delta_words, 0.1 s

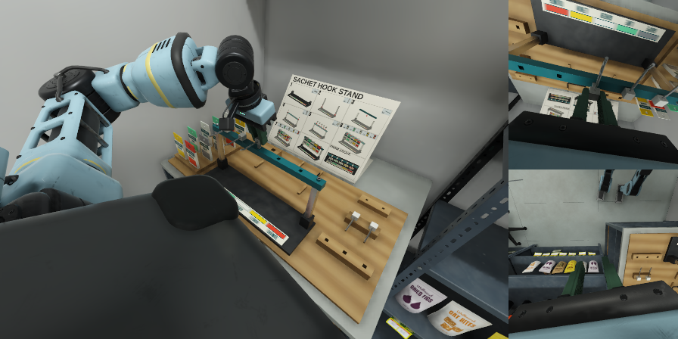R 349 241 -14, 0 100 0, -86 0 52, 32. L 15 294 460, 24 94 25, -73 0 69, 17. Base. Head 51 41. Camera 1389, 0 66 75, 100 0 0

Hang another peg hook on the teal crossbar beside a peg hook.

L down 4 close 17 B500500500 E500500
